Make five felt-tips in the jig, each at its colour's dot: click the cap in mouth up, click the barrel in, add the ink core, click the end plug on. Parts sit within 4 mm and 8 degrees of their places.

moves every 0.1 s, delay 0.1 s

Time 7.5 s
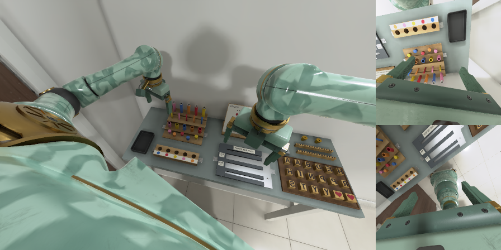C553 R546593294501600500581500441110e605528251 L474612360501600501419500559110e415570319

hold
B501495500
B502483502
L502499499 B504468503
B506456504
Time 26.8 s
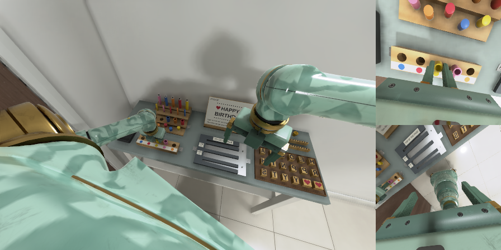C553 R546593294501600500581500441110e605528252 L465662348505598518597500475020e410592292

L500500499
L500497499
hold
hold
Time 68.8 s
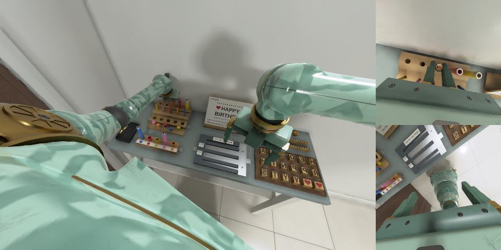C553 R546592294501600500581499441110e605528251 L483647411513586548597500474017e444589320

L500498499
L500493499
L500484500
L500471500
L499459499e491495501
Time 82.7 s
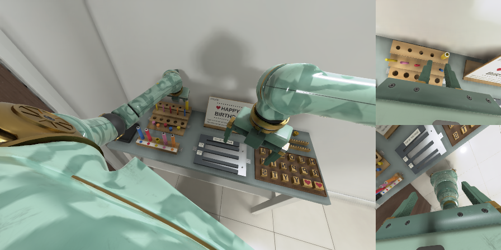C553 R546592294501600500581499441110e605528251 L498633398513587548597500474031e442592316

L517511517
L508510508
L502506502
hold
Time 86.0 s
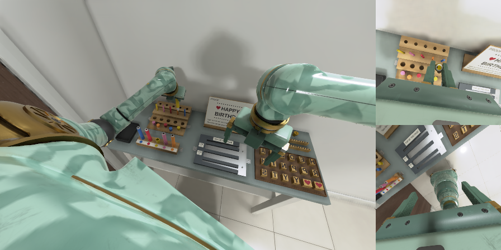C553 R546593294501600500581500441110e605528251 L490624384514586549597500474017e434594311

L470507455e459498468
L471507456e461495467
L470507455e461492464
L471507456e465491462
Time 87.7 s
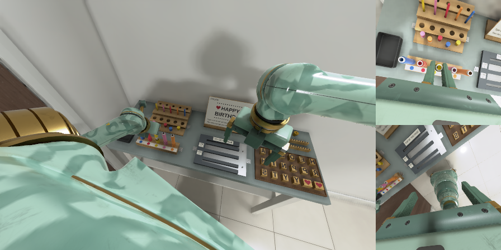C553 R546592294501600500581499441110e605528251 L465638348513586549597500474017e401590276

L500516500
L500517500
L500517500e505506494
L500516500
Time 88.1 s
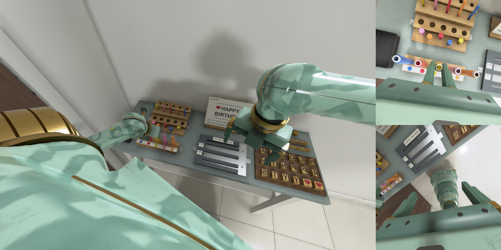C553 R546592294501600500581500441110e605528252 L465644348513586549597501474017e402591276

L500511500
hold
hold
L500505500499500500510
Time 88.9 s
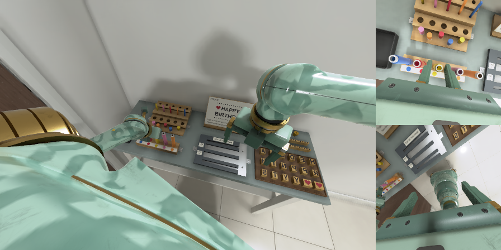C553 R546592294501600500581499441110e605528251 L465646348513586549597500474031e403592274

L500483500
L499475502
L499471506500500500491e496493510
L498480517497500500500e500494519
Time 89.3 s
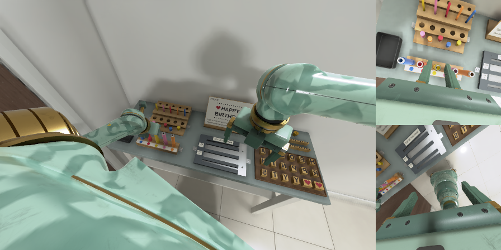C553 R546592294501600500581499441110e605528251 L465637348513586549597500474031e402590276

L496494529494500501500
L494503541493500502500
L493507549492500503500e515494543
L492507553491500503500e522496544
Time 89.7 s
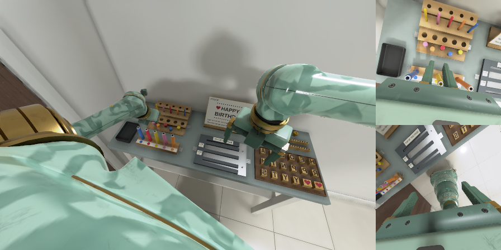C553 R546593294501600500581499441110e605528251 L463636363511590541597500474022e403587288

L492506552491500502500e527497541
L492507552491500502500e533498539
L492507551492500503500e540498539
L493507549492500502500
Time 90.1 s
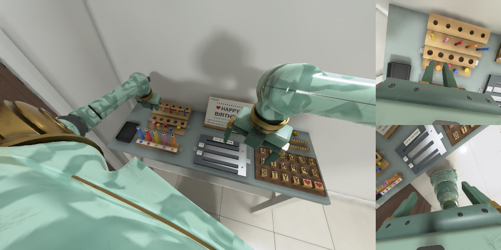C553 R546592294501600500581499441110e605528251 L460639386508596528597500474022e415586307

L494507544493500502500
L496511531495500502500
L498514518
L500511508500500501500
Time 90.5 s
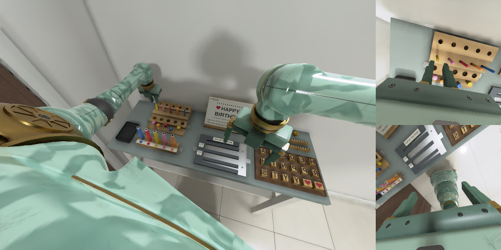C553 R546593294501600500581499441110e605528251 L457643402506598517597499474022e434582322

L500505502
hold
hold
hold
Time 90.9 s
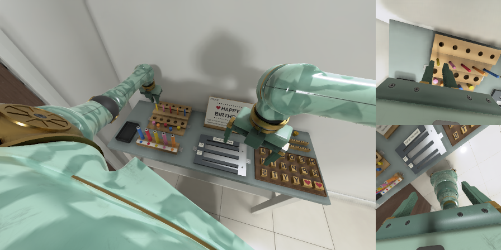C553 R546593294501600500581499441110e605528251 L458645404505598518597499474022e438581324

L500506499
L500511499
L500513499
L500512500
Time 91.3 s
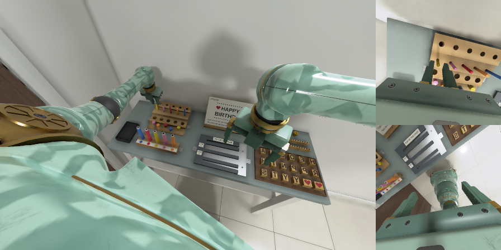C553 R546593294501600500581499441110e605528251 L457650403505598518597499474022e439582324

L501507500
hold
hold
L499499499500500500485
hold
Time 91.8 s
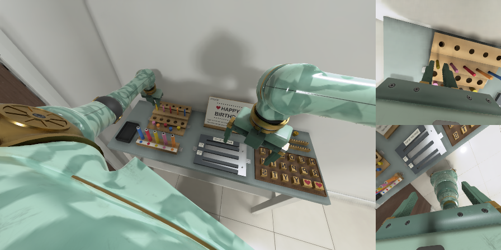C553 R546593294501600500581499441110e605528251 L458651404505598518597499474022e441582324

hold
hold
L500498500
L500492500
L500483500
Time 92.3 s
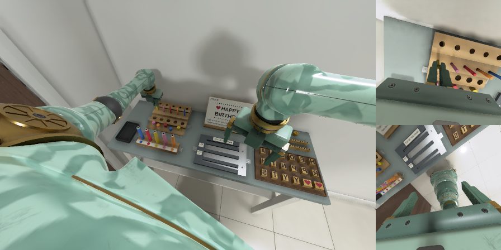C553 R546593294501600500581499441110e605528251 L458651403505598518597499474007e440582324

L501468499
L501457495
L502458482
L504464467
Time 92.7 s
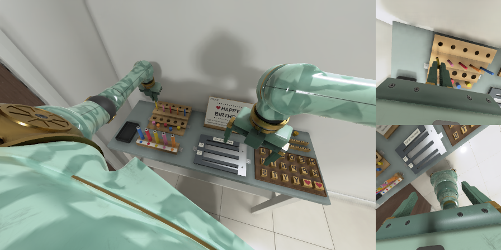C553 R546593294501600500581499441110e605528251 L458636402505598518597500474007e431581322

L506473455
L507480448
L507484445e465494479
L507484445498500500500e468490481
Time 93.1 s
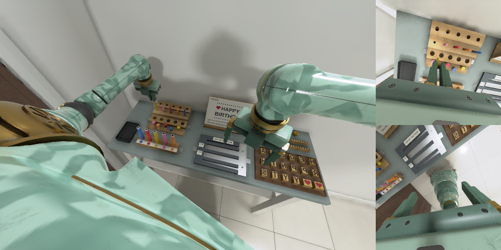C553 R546593294501600500581499441110e605528251 L460626386505598519597500474007e418580315

L507484446e471485484
L508484446e473482486
L507485450e478482489
L506488456e483485491
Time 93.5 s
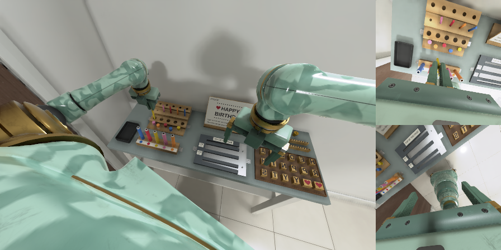C553 R546593294501600500581499441110e605528251 L464618360505598519597500474007e403573306

L504498466e490495491
L503508477
L502510488
L501506496
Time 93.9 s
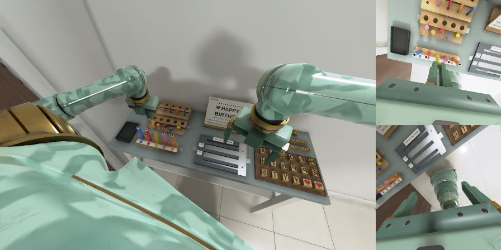C553 R546592294501600500581499441110e605528251 L465617348505598518597500474007e400572303

hold
hold
hold
L499504500
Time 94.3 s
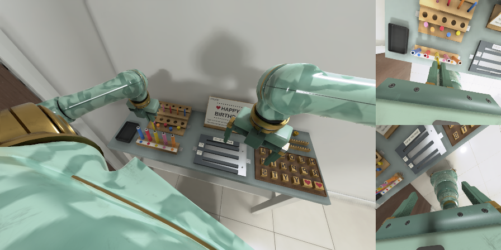C553 R546592294501600500581499441110e605528251 L466619347505598517597500474007e400573302

L499508500
L500509499
L500508499
hold
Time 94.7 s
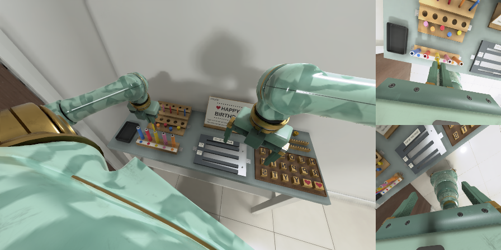C553 R546592294501600500581499441110e605528251 L465622347505598517597500474007e400575301

hold
L500500500
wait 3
L500507499
L500516499
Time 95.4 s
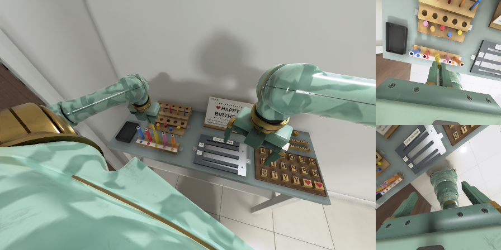C553 R546592294501600500581499441110e605528251 L465623347505598517597500474007e401576300

L500526499e507520488
L500531500e509523485
L500528500e508518488
L500519500500501500515e506512492
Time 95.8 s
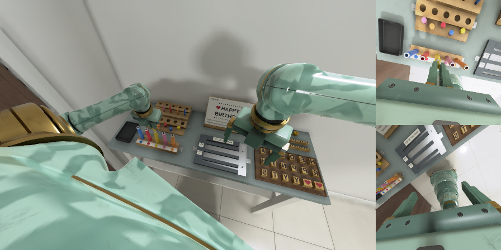C553 R546592294501600500581499441110e605528251 L465635347505598517597500474007e404584295

L500510499e503506495
hold
L500500499
L500499500
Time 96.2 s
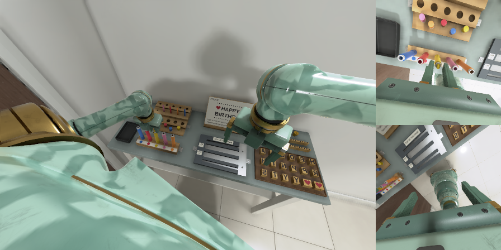C553 R546593294501600500581500441110e605528251 L465639347505598517596500473022e405586294

L500492500
L500485501
L500482508
L501484518
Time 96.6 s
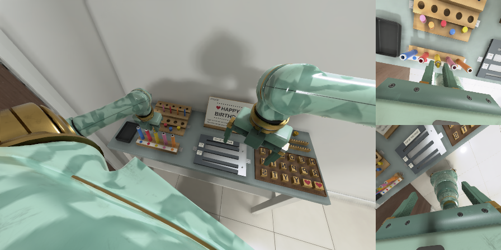C553 R546593294501600500581499441110e605528251 L465636347505598517596500473022e404584295

L502494531
L503505542e522509518
L503510549e529513519
L503510553e534511522
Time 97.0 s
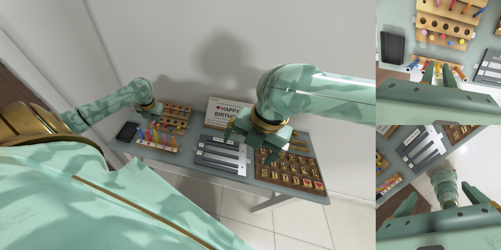C553 R546593294501600500581499441110e605528251 L466633360505598517596500474022e409584303

L503510555e537508524
L504510555
L504510553
L503510550
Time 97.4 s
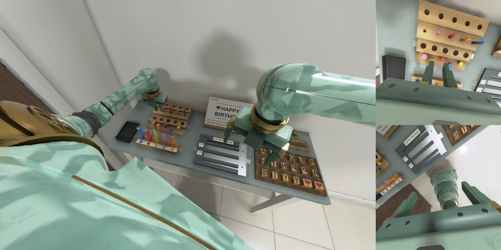C553 R546593294501600500581499441110e605528251 L467638383505599516596499474022e425587314

L502513537
L501515524
L500512512
L500506504
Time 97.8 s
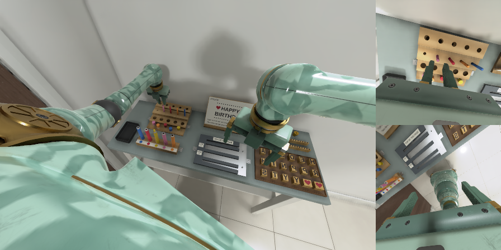C553 R546593294501600500581499441110e605528251 L468644400505599516596499474022e440584323

hold
hold
hold
L500505500
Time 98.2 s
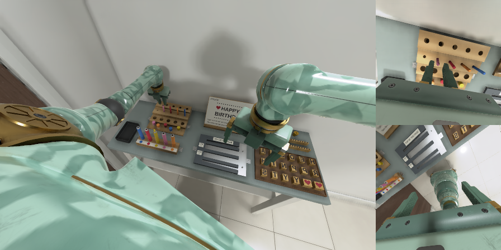C553 R546593294501600500581499441110e605528251 L468646401505598517596499473022e442584324

L500511500
L500513499
L500511499
L500507499501500500500
